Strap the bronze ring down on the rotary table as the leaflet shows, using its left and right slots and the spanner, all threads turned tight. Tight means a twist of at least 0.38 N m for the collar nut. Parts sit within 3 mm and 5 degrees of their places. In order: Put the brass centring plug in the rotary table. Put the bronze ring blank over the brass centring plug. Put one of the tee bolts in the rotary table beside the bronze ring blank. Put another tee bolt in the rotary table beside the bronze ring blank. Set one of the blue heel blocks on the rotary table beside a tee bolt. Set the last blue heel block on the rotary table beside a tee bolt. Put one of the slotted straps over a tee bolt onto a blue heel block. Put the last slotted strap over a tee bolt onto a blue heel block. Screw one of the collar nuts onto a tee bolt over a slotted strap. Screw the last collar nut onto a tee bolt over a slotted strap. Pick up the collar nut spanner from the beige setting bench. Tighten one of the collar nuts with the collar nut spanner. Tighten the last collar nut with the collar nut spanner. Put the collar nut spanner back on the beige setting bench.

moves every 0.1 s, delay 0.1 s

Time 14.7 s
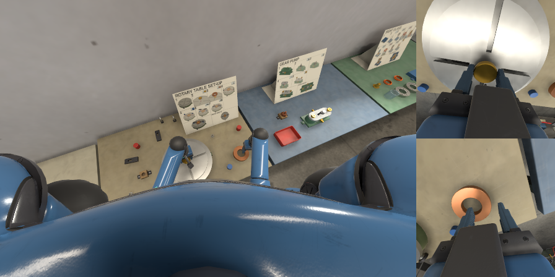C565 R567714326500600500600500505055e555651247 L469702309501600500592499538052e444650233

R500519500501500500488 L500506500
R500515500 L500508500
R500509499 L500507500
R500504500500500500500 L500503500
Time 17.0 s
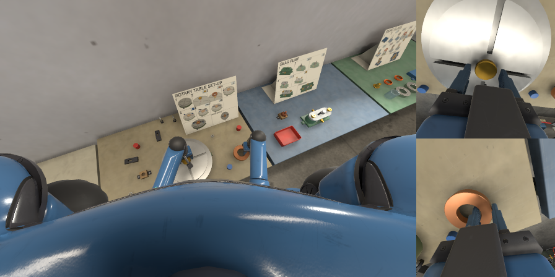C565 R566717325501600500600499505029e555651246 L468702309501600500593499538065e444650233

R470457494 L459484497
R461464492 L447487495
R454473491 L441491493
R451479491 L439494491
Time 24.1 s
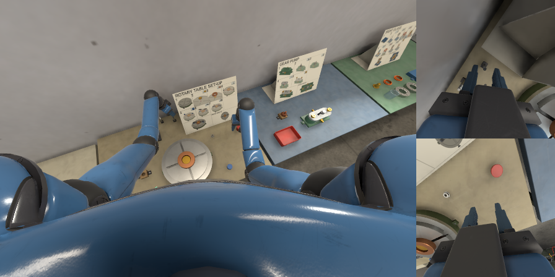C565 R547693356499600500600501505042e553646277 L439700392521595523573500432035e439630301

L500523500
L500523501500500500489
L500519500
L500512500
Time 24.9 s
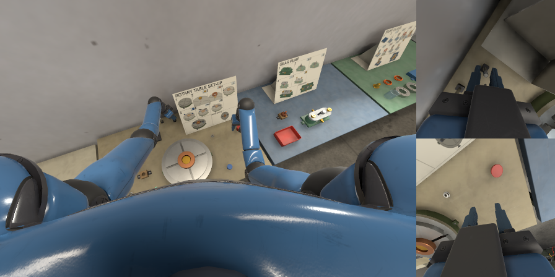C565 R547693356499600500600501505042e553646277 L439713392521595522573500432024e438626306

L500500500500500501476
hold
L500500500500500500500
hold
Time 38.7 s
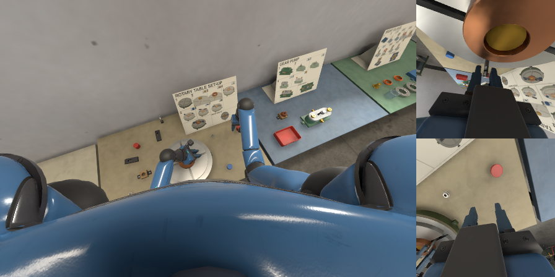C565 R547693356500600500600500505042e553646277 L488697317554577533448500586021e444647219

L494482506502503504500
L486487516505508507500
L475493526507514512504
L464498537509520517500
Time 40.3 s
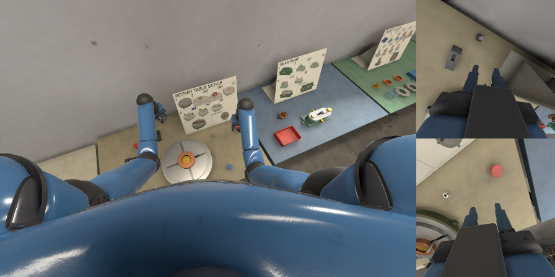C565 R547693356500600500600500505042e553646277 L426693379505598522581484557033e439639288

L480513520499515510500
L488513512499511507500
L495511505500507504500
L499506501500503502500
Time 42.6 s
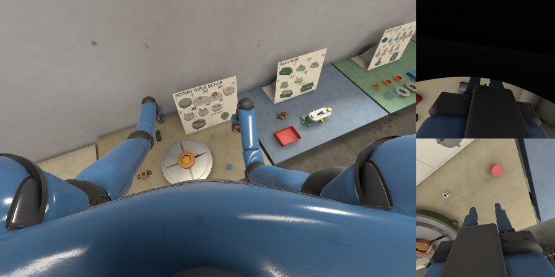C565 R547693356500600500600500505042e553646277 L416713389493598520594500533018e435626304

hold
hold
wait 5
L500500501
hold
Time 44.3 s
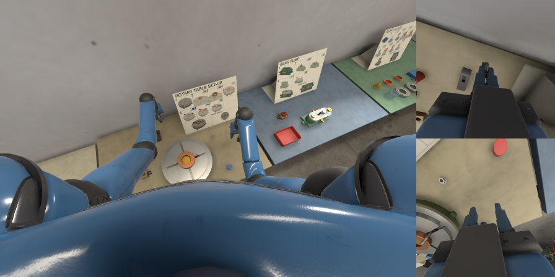C565 R544693340500600500600500505047e554649264 L417701382491598517585498553008e437633296

R489508442 L512482443498474499500
R489512441500500500503 L513487439497472499500
R490518448 L513492436497471499500
R492524457 L513495435498471500500
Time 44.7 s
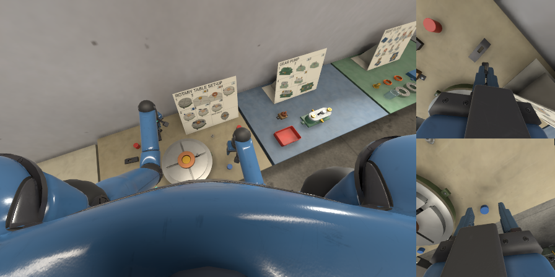C565 R539698315501600501600499505057e557650241 L423693357488599510557499582008e442645276

R494527470 L513497435498471501500
R496527482499500501503 L514498436498472501500
R498522491 L514500436499472501500
R499515496 L513502437499472502500
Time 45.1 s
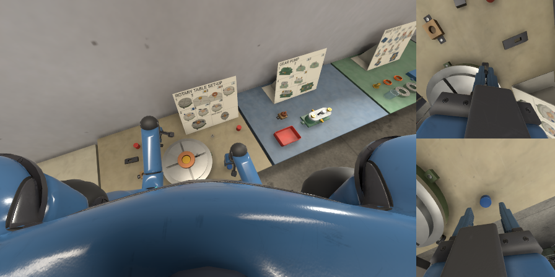C565 R537709303500600500600500505060e563648228 L428691329484599502518500598008e447650253

R500508499 L512503441499474502500
L511505447500476502500
L509507457500481502500
L507508467500485502500
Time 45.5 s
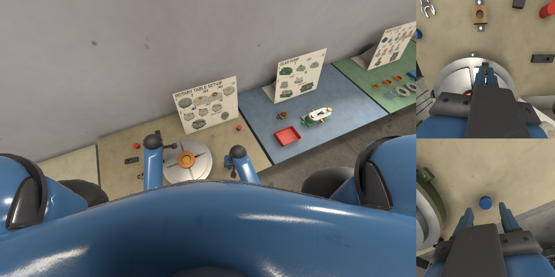C565 R537712303500600500600500505060e563648228 L434693304482598496480500598008e449649230

L504509478500489502500
L502510488499493501500
L501507496499496500500
hold
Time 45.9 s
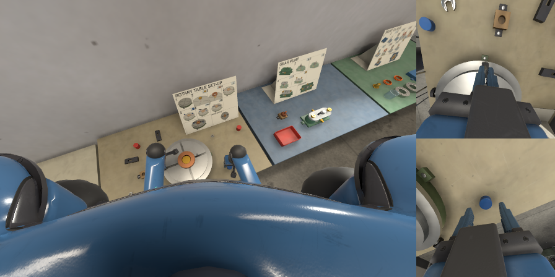C565 R537712303500600500600500505060e563648228 L435697295480598493466500594008e448647220

hold
hold
hold
hold
L501503500500501500500
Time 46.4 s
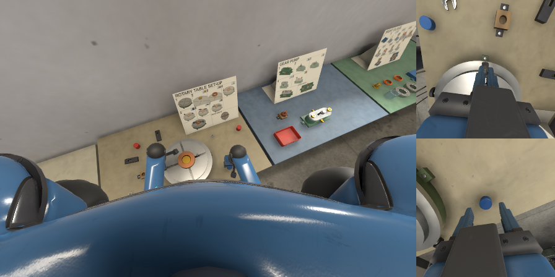C565 R537712303500600500600500505060e563648228 L435697295480598493465500594008e448647220

L501506500500502500500
L501506500500502500500
L501506500500502500500
hold
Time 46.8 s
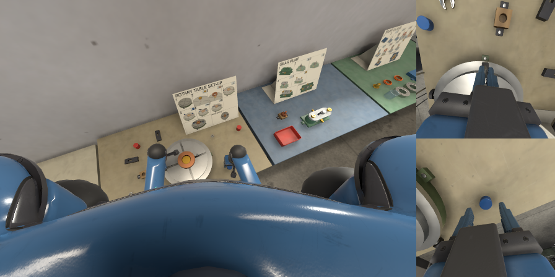C565 R537712303500600500600500505060e563648227 L436699295480598493467500594008e448647220

hold
hold
hold
L500500500
L502500500
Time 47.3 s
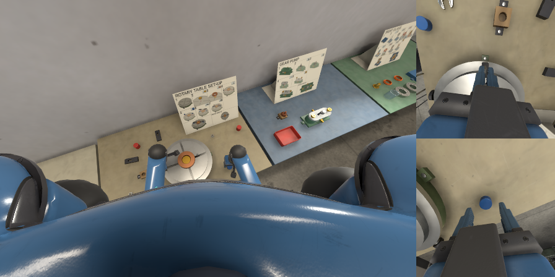C565 R537712303500600500600500505060e563648228 L436700296480598493468500595008e448647220

L504500501
L504500501
L504500501
L505500502
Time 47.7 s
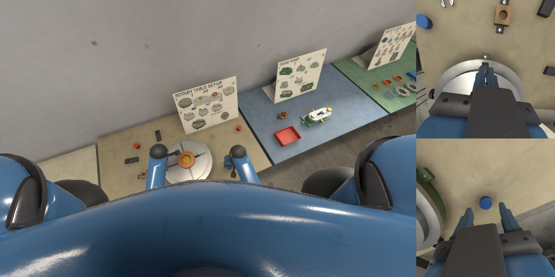C565 R537712303500600500600500505060e563648228 L437700296480598493468500595008e447647220

L505500503
L506500503
L507500503
L509500503
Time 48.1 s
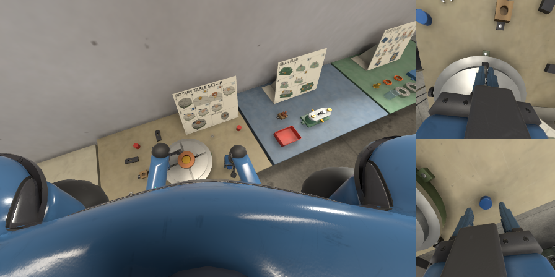C565 R537712303500600500600500505060e563648228 L440700297480598493468500595008e446648221

R500501500 L511500504
R500507500 L513500505
R500514500501500500492 L516500507
R500520500 L518500508
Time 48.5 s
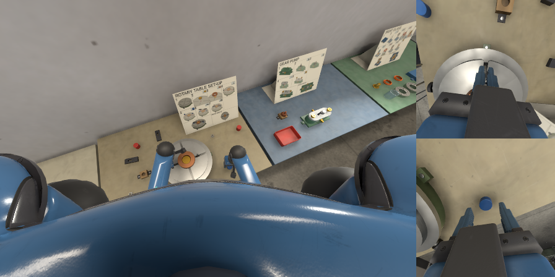C565 R537714303500600500600500505060e563648228 L445700299480598493468500595008e445648224

R500522499500500500488 L517500507
R500517500 L514500505
R500510500 L511500504
R500505499 L506500503
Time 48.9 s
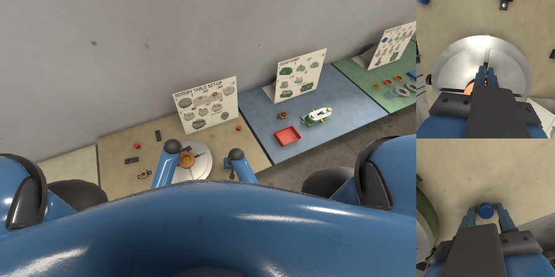C565 R537723303500600500600500505048e563648228 L452700302480598493468500595008e444649228

L502500501
hold
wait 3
R500500500500500500460 L500500500500500500513
R500500500500500500460
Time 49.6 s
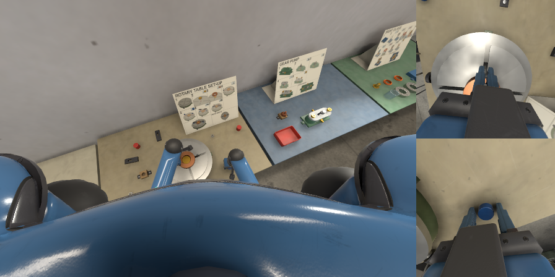C565 R537723302500600500600500505048e563648228 L453700302480598493468500595008e444649229

R500500500500500500460
R500499500500500500460
hold
hold
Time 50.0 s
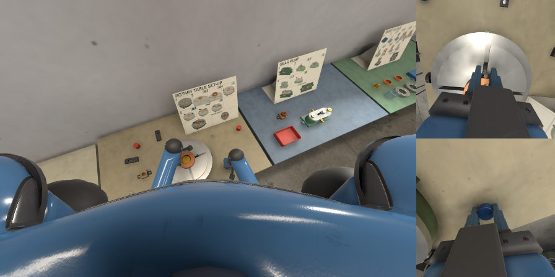C565 R537723302500600500600500505033e563648229 L453700302480598493468500595021e444649229

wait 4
R500492500500505500500 L500491500
R500482501500513500500 L500481500500501500505
R501470501500525500500 L497476501499507498500
R502461501500537500500 L493476503499513496515
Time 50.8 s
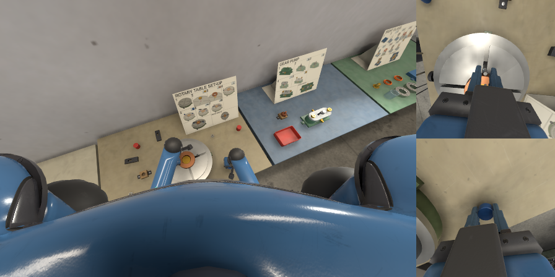C565 R537720303500600500600500495033e563648228 L453696302480598493469500595021e444649230

R505455502500545500500 L484485510498520494500
R508452505500549500500 L477496518498526493512
R512457509499547500500 L480509528499531492500
R516465512499542500500 L487518536499533492508
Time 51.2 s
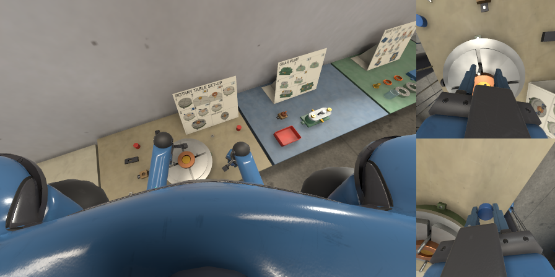C565 R539700304500600501577501436033e562648227 L446690307487599496498504600048e447650232

R519477513500534499500 L495522533500531493500
R519487513500527499500 L501523525501526494503
R515494509500519500500 L504519513501518496500
R510498505500512500500 L503512505501511498500
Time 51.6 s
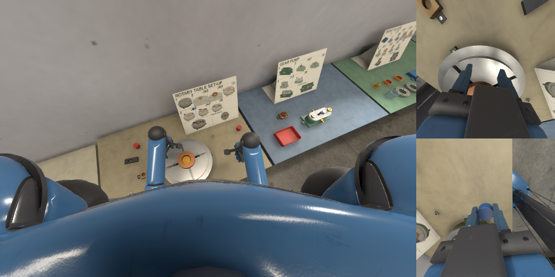C565 R547689309500600500532500405033e558649231 L443699320498600499543502590059e448651241

R505499502 L501506501501506499500
hold
hold
hold
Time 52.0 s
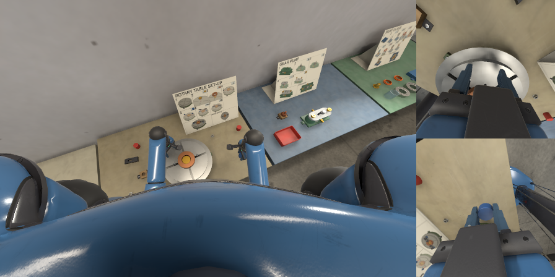C565 R550689311500600500522500402033e557649234 L444702322500600500553500585059e448651243

R500500500
B500500507
L500499499 B499500519
B499500532
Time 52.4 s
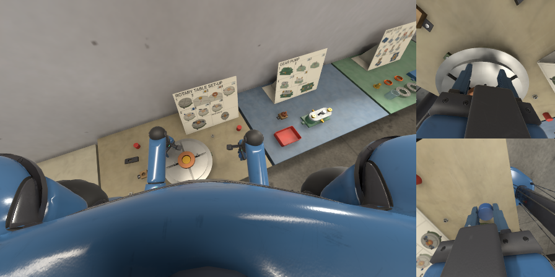C565 R550689310500600500522500403033e557649233 L444702322500600500553500585059e448651242

B498500543
R499499500 B498500553
B498500562
B498499569
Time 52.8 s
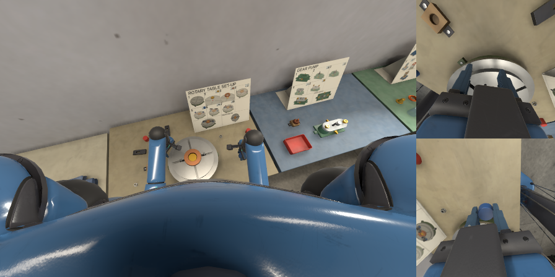C565 R550689310500600500522500403033e557649233 L444702322500600500552500585059e448651242

B497499573
B497499574
B498500573
B498500569
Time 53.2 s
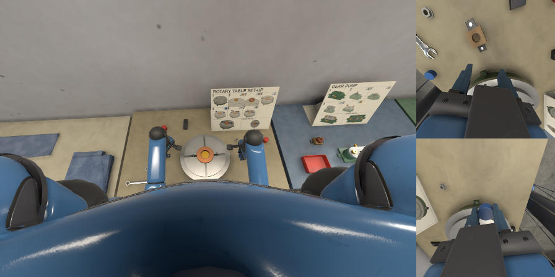C565 R550689310500600500522500403033e557649233 L444702322500600500552500585059e448651242

B498500563
B498499555
B499499545
B499500533
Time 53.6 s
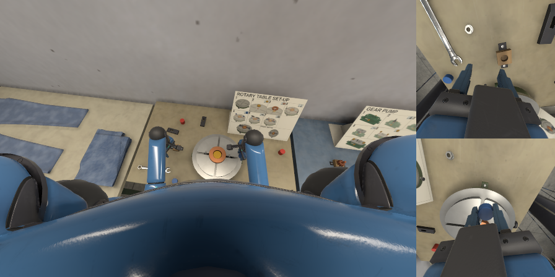C565 R550689310500600500522500403033e557649233 L444702322500600500552500585059e448651242

B499500521
hold
hold
hold
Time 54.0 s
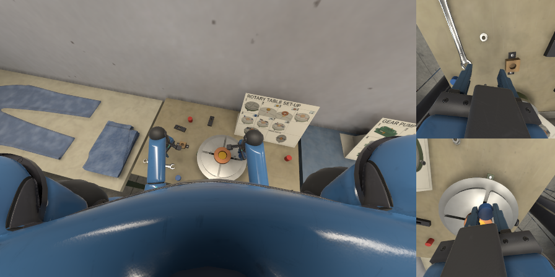C565 R550689311500600500522500403033e557649233 L444702322500600500552500585059e448651242

R501500500 L501500499
R506502501 L502500493
R511505501 L505500484
R509514500500501500500 L509500472
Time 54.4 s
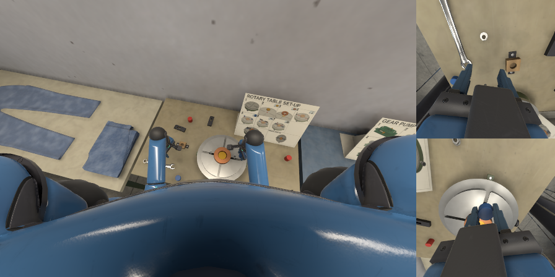C565 R550689310500600500522500403033e557649233 L444702321500600500552500585059e448651241

R504523498 L512500462
R498524496501501500500 L514502454500501500500
R495519495501501500500 L515505451
R495513497 L514508455
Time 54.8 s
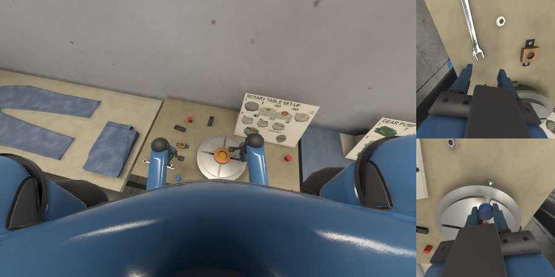C565 R553698310500600500521500402033e556649231 L449703305500600500553500585059e447649225

R496508499 L512511462
R498504500 L509514472
L506516481
L503514490
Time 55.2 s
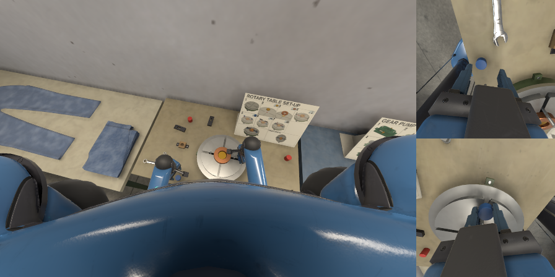C565 R551703310500600500521500402033e557649230 L455707288500600500553500585059e442644210

L502511496
L501506499500501500500
hold
hold
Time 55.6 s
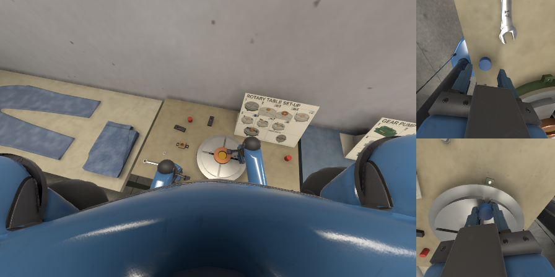C565 R551703309500600500520500402033e557648230 L456712285500600500554500584059e440643208

hold
hold
hold
L500499500
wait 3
L499507499
R500500500 L499515499500500499492
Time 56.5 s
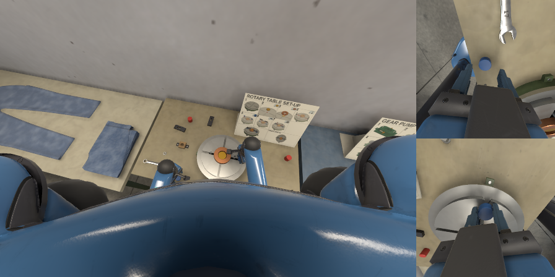C565 R551703310500600500520500402033e557648230 L456712285500600500554500584059e440643208

R500503500 L499520499
R500505500 L500522499500499500488
R500506500 L500518500
R500505500 L500511500
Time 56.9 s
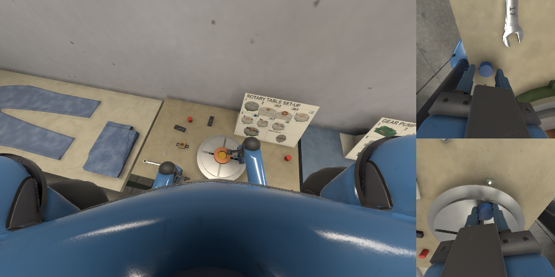C565 R551704310500600500520500402033e557648230 L455720285500600500553500584047e441643209

R500503500
L500501499
hold
hold
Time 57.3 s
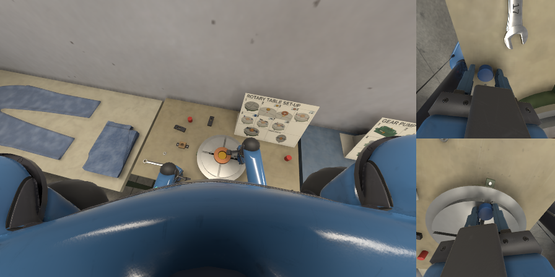C565 R551706310500600500520500402033e557648230 L455723285500600500553500585047e441643209

R500499500500500500513 L500500500500500500460
L500500500500500500460
L500499500500500500460
L500499500500500500460
L500500500500500500467
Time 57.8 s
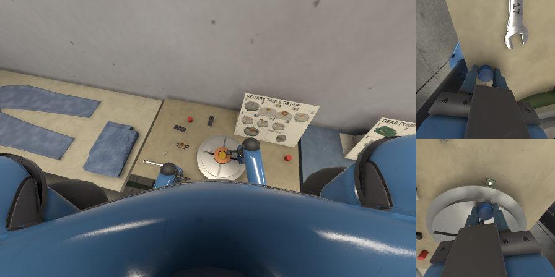C565 R551706310500600500520500402033e557648230 L455723285500600500553500585033e441643209

hold
hold
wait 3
R500492500 L500490501
R501483500 L502479502
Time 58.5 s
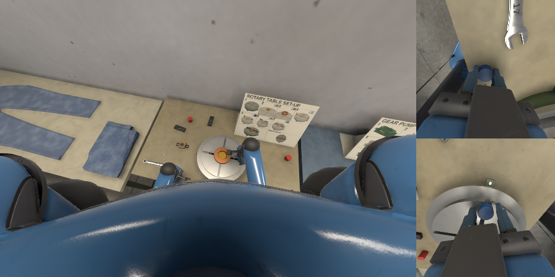C565 R551706310500600500520500402046e557648230 L456723285500600500553500585033e441643209

R508480499500495500500 L509470508
R519481498499489500500 L518464516
R535484498499483500500 L531466528
R548487498500478500500 L542474538
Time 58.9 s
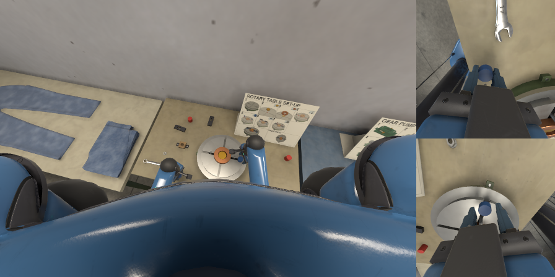C565 R555698309500600500528500404046e556649230 L460711289500600500553500585033e439644212

R557491497500475500500 L547482544
R562495497500473499500 L548489545
R564497497500473499500 L546494541
R562498496500474499500 L541496536
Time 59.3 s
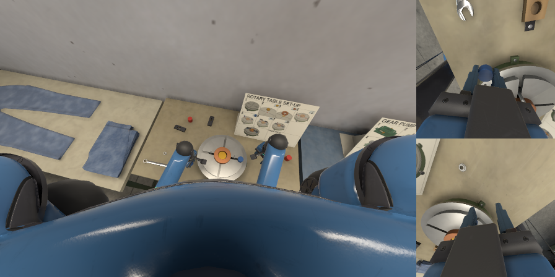C565 R576694308499600500557501418046e550649235 L476703304500600500553500585033e444650235

R556498496500476498500 L532498529
R549499496499479498500 L525499522
R539499497499483499500 L517501515
R530499498500487499500 L510501510
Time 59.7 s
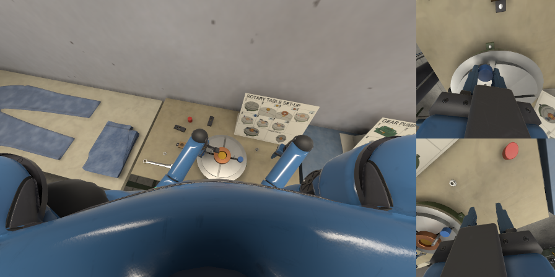C565 R603693306499600500585501448046e553650246 L494702320500600499553501585033e452650252

R521500498500491499500 L504500505
R514500499500494499500
R507499500 L500500499
hold
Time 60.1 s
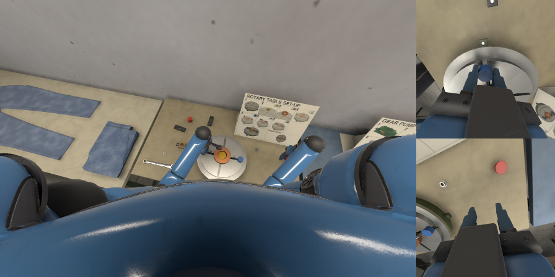C565 R613693305500600500592501461046e557651251 L497703322500600500553500585033e454650255

hold
hold
hold
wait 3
L499502500
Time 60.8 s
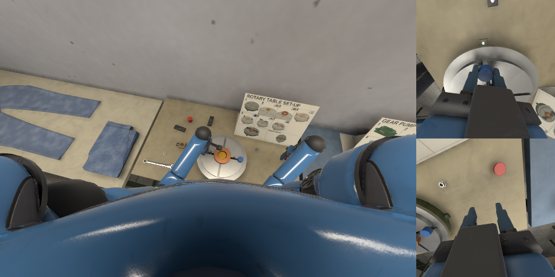C565 R614693306500600500592500462046e558651251 L497703322500600500553500585033e454650255

L499506500500500499500
L500507500
L500505500
hold
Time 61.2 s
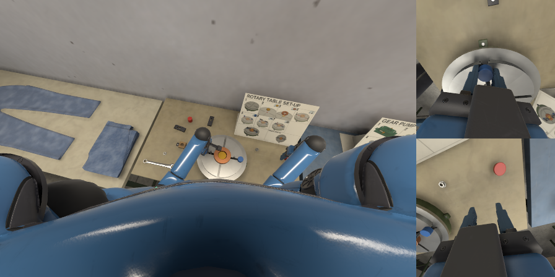C565 R614693306500600500592500462046e558651251 L497705322501600500553500585033e454650255

hold
hold
L500500499500500500513
hold
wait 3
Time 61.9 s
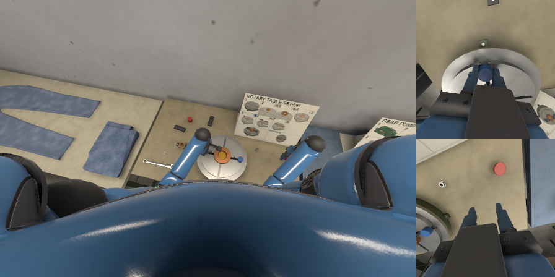C565 R614693306500600500592500462046e558651251 L497706322501600500553500585033e454650254

hold
hold
hold
R495494505 L500491500
R489487511 L499482501500501500500
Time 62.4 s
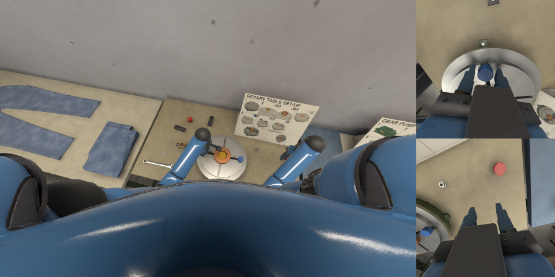C565 R614693306500600500592500462046e558651251 L497706322501600500553500585046e454650254

R480486521500499500500 L494473503500504500500
R470487531500498500503 L486468506500507500500
R461489539 L472470512500510500500
R455491544500499500504 L458474518500512501500
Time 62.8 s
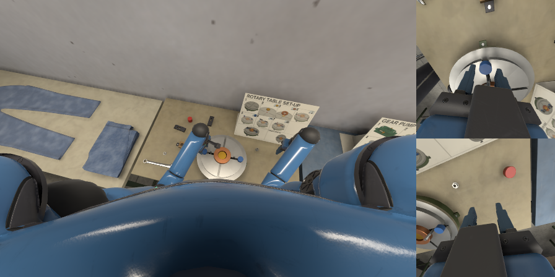C565 R607688313500600500593500463046e558650253 L495697323501600500557499582046e454650255

R452494544 L448481523500513501500
R451495544500498501500 L443487525500514500500
R450496543 L441491525500514500500
R449497542501499501500 L442495525500513501500
